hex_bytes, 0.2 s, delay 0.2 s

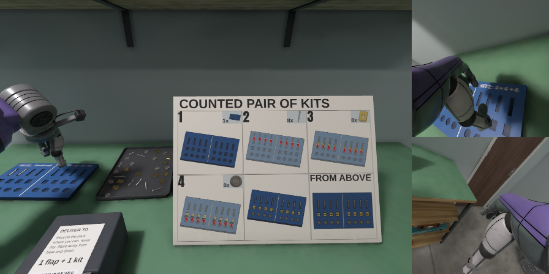R 425 131 -230, 12 98 12, 69 -17 70, 96, tips 15 -12 123, 21 106 124, 4 106 125, -13 107 122. L -413 311 468, -3 100 3, 64 4 -77, 24, tips 17 -20 107, 16 -74 107, 7 -44 74, -10 -40 66. Base. Head 45 27. Camera 370, 0 45 89, 100 0 0

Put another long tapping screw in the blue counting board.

8008008008008008000008008008008008008008008008008008008009FE8FB804805819B79C0B800800800800800800800800800800800800800800800800800
